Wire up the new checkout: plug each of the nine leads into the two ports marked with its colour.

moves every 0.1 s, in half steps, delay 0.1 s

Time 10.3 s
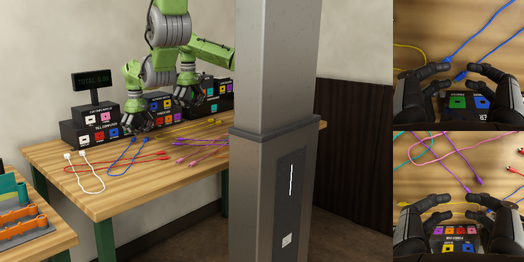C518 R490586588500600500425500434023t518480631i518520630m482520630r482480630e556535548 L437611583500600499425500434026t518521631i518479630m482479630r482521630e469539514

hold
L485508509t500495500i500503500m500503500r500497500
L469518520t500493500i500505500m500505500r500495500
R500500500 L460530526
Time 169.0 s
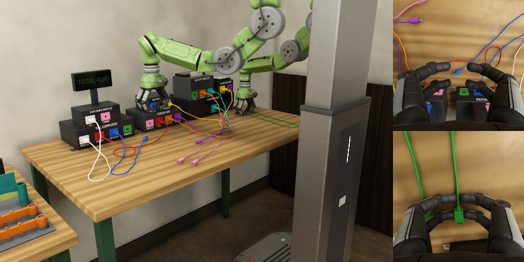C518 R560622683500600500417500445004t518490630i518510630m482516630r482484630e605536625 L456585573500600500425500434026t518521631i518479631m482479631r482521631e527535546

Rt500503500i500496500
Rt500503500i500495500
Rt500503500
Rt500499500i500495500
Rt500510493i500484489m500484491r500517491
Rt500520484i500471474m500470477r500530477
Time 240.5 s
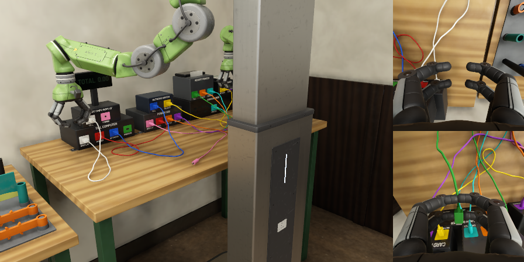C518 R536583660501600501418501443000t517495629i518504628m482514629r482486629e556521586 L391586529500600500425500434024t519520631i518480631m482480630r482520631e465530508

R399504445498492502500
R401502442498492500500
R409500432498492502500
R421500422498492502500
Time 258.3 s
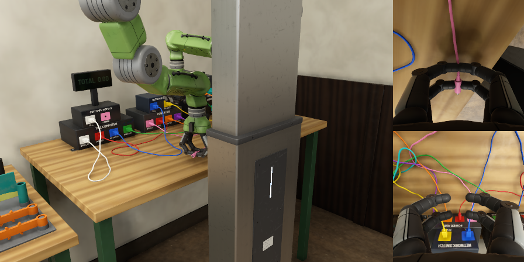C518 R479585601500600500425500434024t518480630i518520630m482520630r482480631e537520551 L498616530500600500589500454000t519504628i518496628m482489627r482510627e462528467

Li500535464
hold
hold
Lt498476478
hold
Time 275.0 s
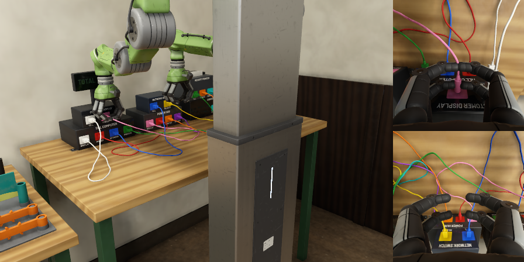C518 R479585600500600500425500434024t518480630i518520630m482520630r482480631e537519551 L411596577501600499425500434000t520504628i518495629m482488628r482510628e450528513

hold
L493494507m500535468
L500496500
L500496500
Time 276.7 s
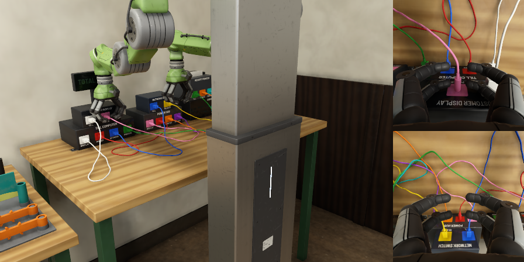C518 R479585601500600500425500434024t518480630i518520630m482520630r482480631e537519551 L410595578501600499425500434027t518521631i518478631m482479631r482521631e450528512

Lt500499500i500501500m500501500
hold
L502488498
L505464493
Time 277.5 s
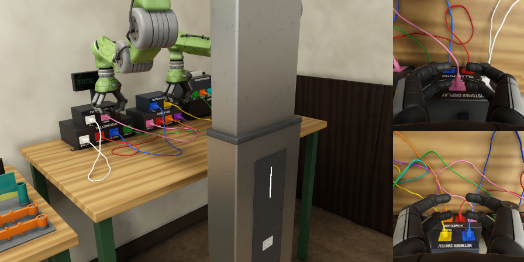C518 R479585601500600500425500434024t518480630i518520630m482520630r482480631e537519550 L415587573500600500425500433024t519520631i518480631m482480631r482520631e454527506

L570492419500502500500
L566494424
L556496434
L541500451
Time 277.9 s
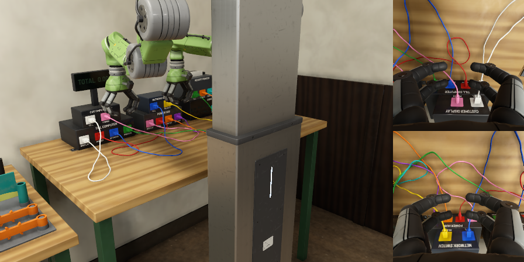C518 R479585601500600500425500434024t518480630i518520630m482520630r482480631e537519551 L429584556499600501425500434039t519528631i518473631m482472631r482527631e465528488

L526502468
hold
hold
L502500498
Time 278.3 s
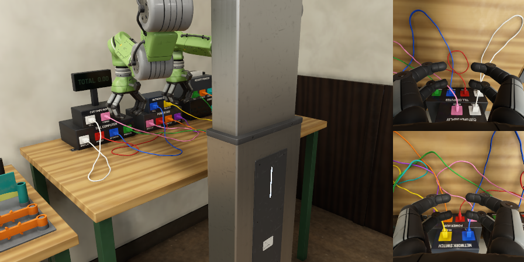C518 R479585601500600500425500434024t518480630i518520630m482520630r482480631e537519551 L435584549500600500425500434040t519528631i518472631m482472631r482528631e469527480

hold
L502498498
hold
hold
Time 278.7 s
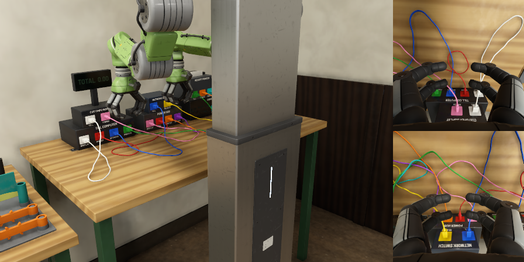C518 R479585601500600500425500434024t518480630i518520630m482520630r482480631e537519551 L435584549500600500425500434040t519528631i518472631m482472631r482528631e469527481

hold
hold
hold
hold
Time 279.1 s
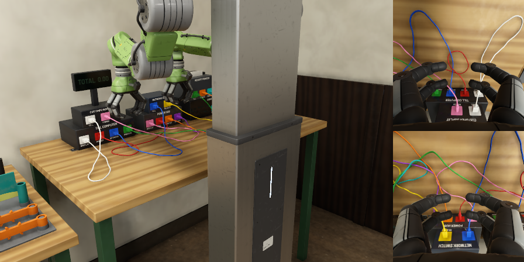C518 R479585601500600500425500434024t518480630i518520630m482520630r482480631e537519551 L435584549500600500425500434040t519528631i518472631m482472631r482528631e469527481

done
